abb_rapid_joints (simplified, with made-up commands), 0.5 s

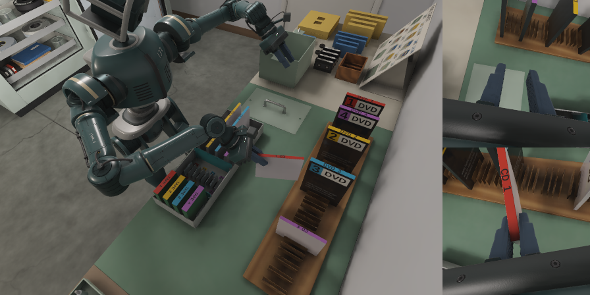R joints 89 30 -86 97 -122 61 47, 599 -36 210, 64 32 -70, 44 -90 0, 10. L joints 79 80 -56 123 -109 76 42, 483 351 294, 71 0 -70, 0 -100 0, 30. Torso joints 411. Base. Camera 795 -466 892, -39 47 -79, 82 57 -7
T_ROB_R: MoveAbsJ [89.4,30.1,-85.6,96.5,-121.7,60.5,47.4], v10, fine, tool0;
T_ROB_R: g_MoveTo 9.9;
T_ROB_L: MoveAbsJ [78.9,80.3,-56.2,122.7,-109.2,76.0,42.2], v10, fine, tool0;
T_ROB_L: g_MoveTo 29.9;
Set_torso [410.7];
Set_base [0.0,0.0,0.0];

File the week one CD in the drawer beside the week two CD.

T_ROB_R: MoveAbsJ [90.2,33.5,-82.3,109.4,-111.0,58.2,34.0], v300, fine, tool0;
T_ROB_R: g_MoveTo 0.2;
T_ROB_L: MoveAbsJ [78.8,80.3,-56.2,122.8,-109.3,76.0,42.3], v10, fine, tool0;
